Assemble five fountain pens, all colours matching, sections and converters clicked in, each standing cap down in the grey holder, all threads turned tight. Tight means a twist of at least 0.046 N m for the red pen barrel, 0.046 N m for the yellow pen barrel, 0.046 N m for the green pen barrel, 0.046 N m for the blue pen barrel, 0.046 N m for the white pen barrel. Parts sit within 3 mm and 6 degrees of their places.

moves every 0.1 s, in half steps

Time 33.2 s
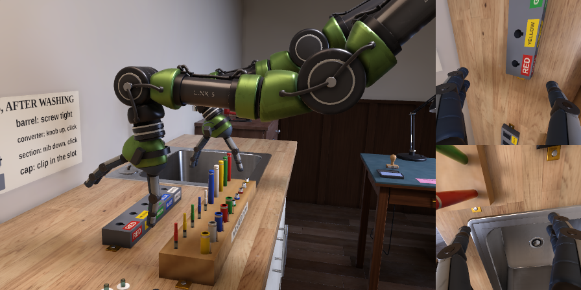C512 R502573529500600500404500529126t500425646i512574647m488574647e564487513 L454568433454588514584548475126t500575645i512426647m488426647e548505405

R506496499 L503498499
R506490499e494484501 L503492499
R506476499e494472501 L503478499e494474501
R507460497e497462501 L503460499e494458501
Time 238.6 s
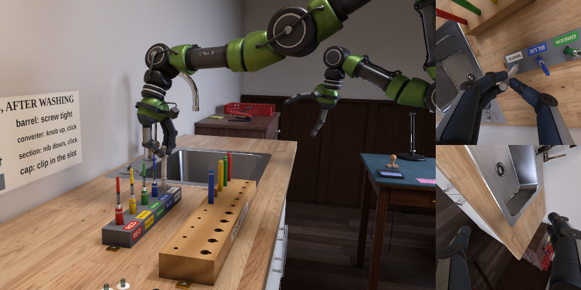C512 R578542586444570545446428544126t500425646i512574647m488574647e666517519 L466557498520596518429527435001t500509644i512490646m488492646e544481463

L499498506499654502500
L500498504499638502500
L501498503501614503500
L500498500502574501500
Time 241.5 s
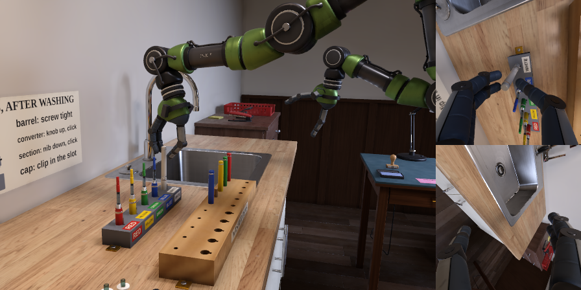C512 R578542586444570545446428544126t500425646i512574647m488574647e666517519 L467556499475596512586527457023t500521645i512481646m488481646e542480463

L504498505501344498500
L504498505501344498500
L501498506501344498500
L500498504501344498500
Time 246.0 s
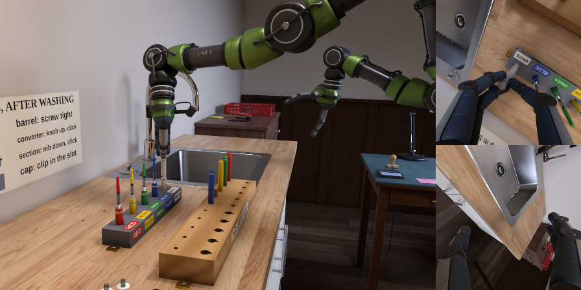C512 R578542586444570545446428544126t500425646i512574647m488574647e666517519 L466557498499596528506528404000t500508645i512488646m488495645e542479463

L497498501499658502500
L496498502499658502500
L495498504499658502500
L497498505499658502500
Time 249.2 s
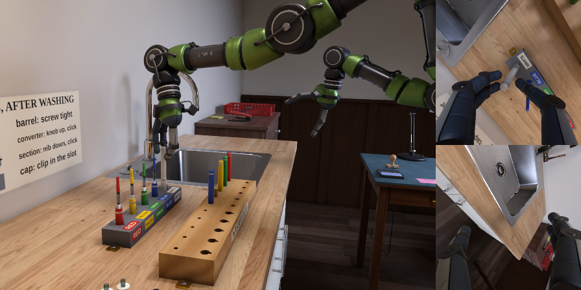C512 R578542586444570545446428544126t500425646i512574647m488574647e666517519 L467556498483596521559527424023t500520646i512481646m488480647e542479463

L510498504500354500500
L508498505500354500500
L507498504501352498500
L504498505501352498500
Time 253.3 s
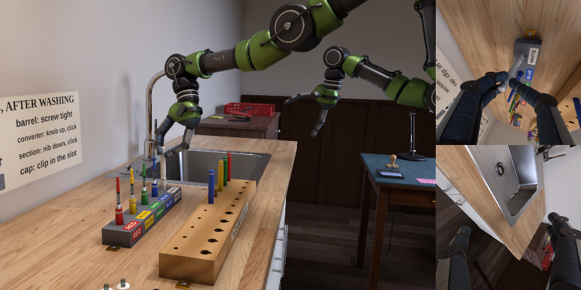C512 R578542586444570545446428544126t500425646i512574647m488574647e666517519 L468557500455587479583533456000t500508644i512491646m488491647e548479472

L504498486484604495500
L502498485491614499500
L500498486494628501500
L498498485496640502500
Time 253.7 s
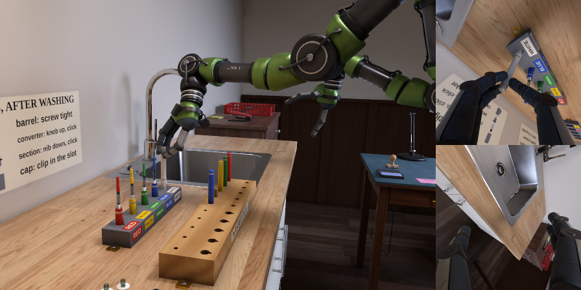C512 R578542586444570545446428544126t500425646i512574647m488574647e666517519 L467557498451587505541528413001t500508644i512490646m488491647e560497464

L497498486498646503500
L495498490498648503500
L491498492500648504500i500515493m500508496
L490498494500648504500
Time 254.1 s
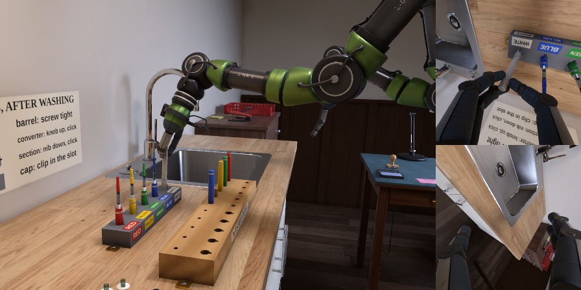C512 R578542586444570545446428544126t500425646i512574647m488574647e666517519 L467557498470587539464528411000t500508644i512487647m488497645e567506453

L490500496501646503500i500518492m500503499
L492498497500630504500i500520491m500502499
L494498499501608503500i500521491m500500501
L497498498501570503500
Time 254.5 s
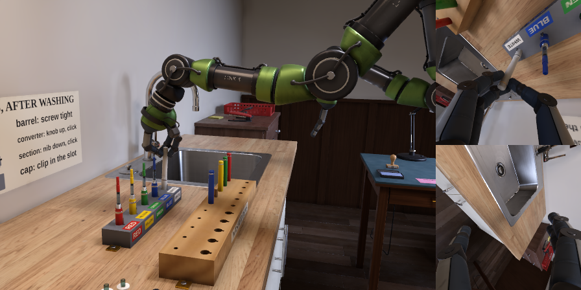C512 R578542586444570545446428544126t500425646i512574647m488574647e666517519 L466557498504587549413527459000t500507643i512485648m488498644e560503448

Lt500491496i500521491m500506497
hold
hold
hold
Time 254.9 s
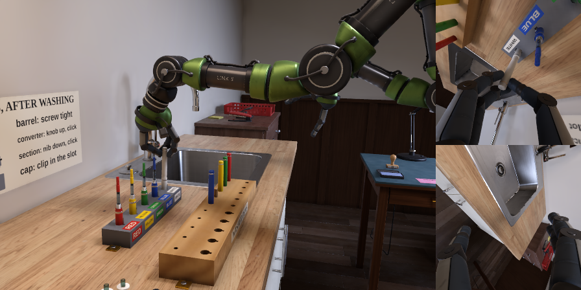C512 R578542586444570545446428544126t500425646i512574647m488574647e666517519 L465557498511587548407527474000t500507643i512485648m488499644e558501448

Li500522490
L500500496t500495498i500512496m500503499
L498502492t500499500i500501500m500500501
L497502489t500502500i500498500m500498500
L498500487t500503500i500498500m500497500
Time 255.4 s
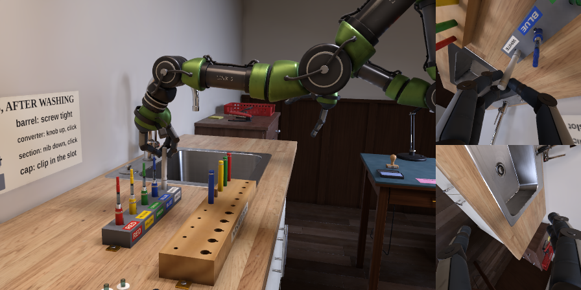C512 R578542586444570545446428544126t500425646i512574647m488574647e666517519 L465557497511587548407527473000t500507644i512482649m488498645e557500448

L501498494500496500500t500504500i500497499m500496499
L506496501500488500500t500509501i500494499m500487501
L510496506498474499500t500509501i500496498m500484501
L513496506497460498500t500508501i500498498m500483501
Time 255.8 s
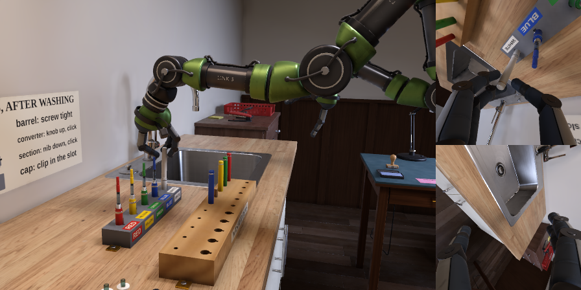C512 R578542586444570545446428544126t500425646i512574647m488574647e666517519 L465557497509587548409527468015t500515644i512478648m488488645e558501448

L512496503493438496500t500505501i500503499m500488501
L511496502492416495500m500497501
L511498502489398491500m500502501
L508498503490384489500
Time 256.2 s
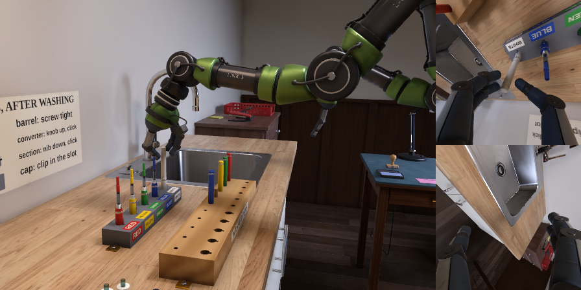C512 R578542585444570545446428544126t500425646i512574647m488574647e666517519 L467557498492589545431528434023t500520645i512480647m488478646e563504450

L508498503491376488500
L506496501494372487500
L506496501495372485500
L505496503498372485500
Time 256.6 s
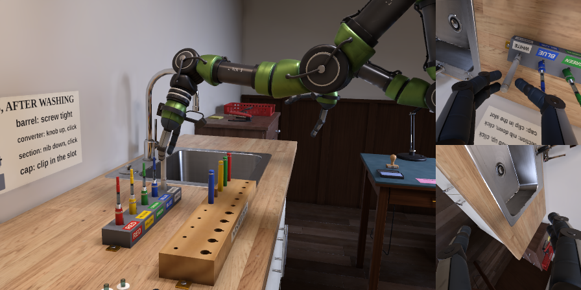C512 R578542586444570545446428544126t500425646i512574647m488574647e666517519 L467557498473592529492528404022t500520645i512480647m488481646e560499458

L505496503501372484500
L507496504505372484500
L505496503508372486500
L505496503510372487500
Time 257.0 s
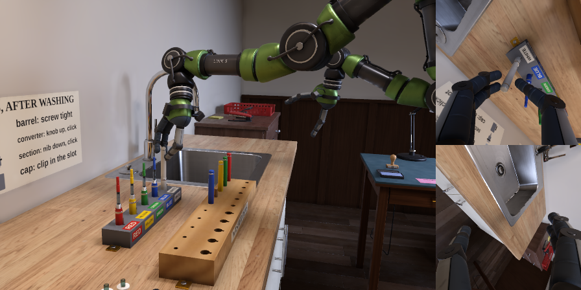C512 R578542586444570545446428544126t500425646i512574647m488574647e666517519 L467557499467594508560527424022t500520645i512480647m488481646e550487465

L503496502514372490500
L503496502518372494500
L504496500518372497500
L503498502517372499500
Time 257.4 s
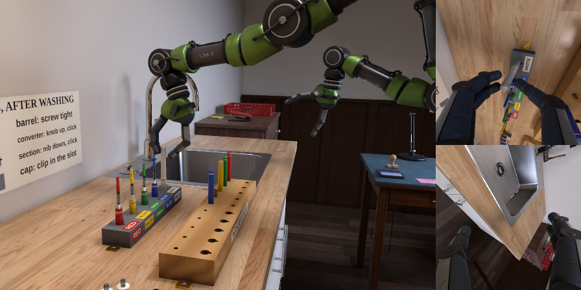C512 R578542586444570545446428544126t500425646i512574647m488574647e666517519 L467557499470595493595528485022t500520645i512480647m488481646e541475467

L502496501516374501500
L502496501516380501500
L502496501513396501500
L503494499511418502500
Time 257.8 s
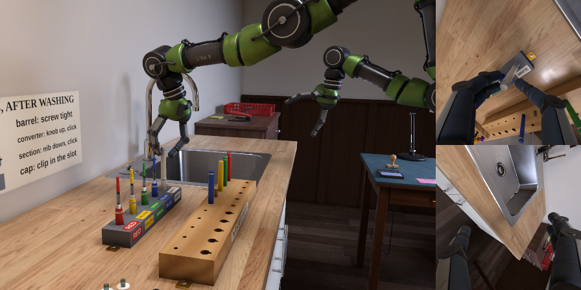C512 R578542586444570545446428544126t500425646i512574647m488574647e666517519 L467557500478596483582527550022t500520645i512480647m488481646e541477464

L503482499505444503500
L503466499503464502500
L507456493502474501500
L516454482502472501500
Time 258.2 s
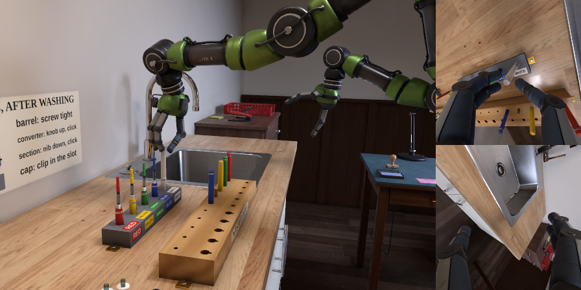C512 R578542586444570545446428544126t500425646i512574647m488574647e666517519 L467552500482596481565526571022t500520645i512480647m488481646e544482462

L536464461502456501500
L555472438503430502500
L571484419504406500500
L580494409506386499500
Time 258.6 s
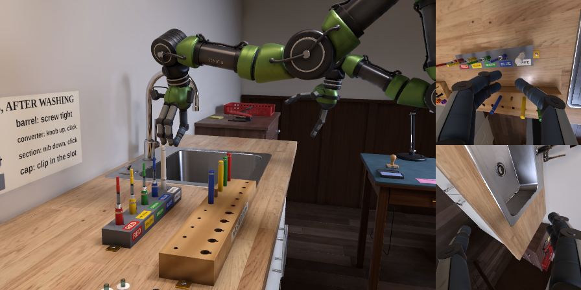C512 R578542586444570545446428544126t500425646i512574647m488574647e666517519 L474548492489597477538526589022t500520645i512480647m488481646e554496455

L583502408507376500500
L584510406507372500500
L583518408507376500500
L581528411506386499500
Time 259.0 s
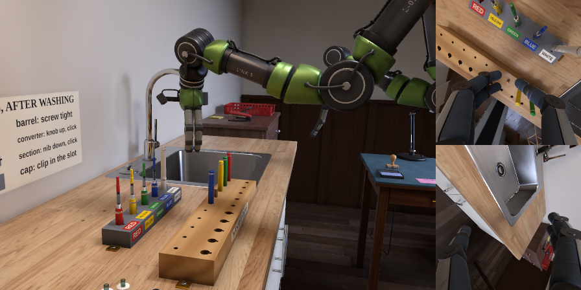C512 R578542586444570545446428544126t500425646i512574647m488574647e666517519 L488549477505598479471522593022t500520645i512480647m488481646e570509444

L569536423504404500500
L552544443503430499500
L534548465500454500500
L518550483
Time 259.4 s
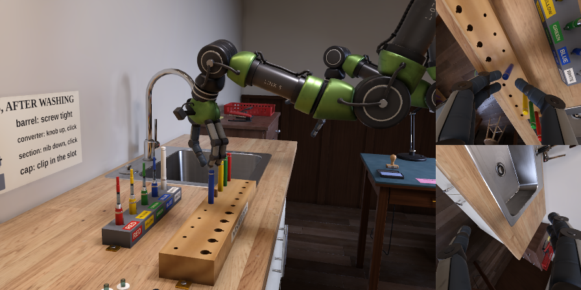C512 R578542585444570545446428544126t500425646i512574647m488574647e666517519 L498555466513598486433520571022t500520645i512480647m488481646e583516438

L508546495500490500500
L503536499
L503524499
hold
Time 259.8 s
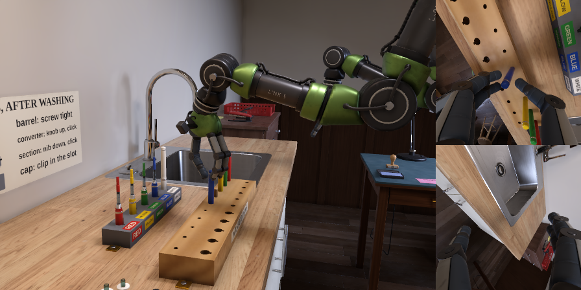C512 R578542586444570545446428544126t500425646i512574647m488574647e666517519 L498562466514598486430520568022t500520645i512480647m488481646e585516437

hold
hold
hold
L500498500
hold
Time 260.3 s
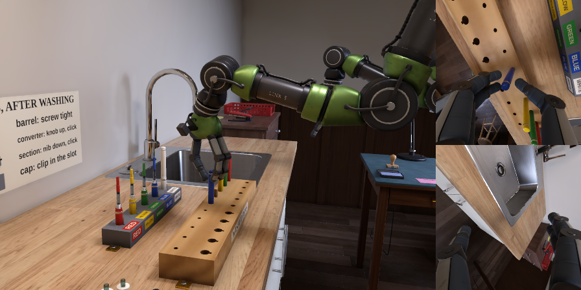C512 R578542586444570545446428544126t500425646i512574647m488574647e666517519 L498563465514598486430520568022t500520645i512480647m488481646e585517437

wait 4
L502500501
hold
hold
hold
L502496501t500497500i500504500m500504500
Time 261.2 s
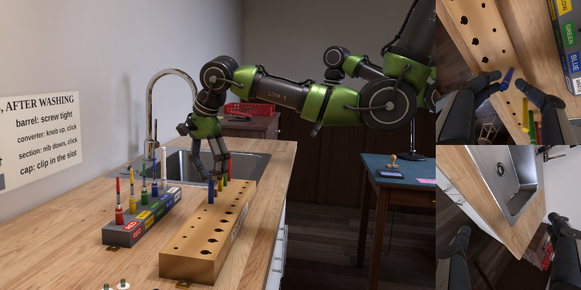C512 R578542586444570545446428544126t500425646i512574647m488574647e666517519 L498563466514598486430520568022t500520645i512480647m488481646e585516437

Lt500496500i500505500m500505500
Lt500496500i500505500
Lt500496500i500505500m500505500
L501500498t500496500i500505500m500505500
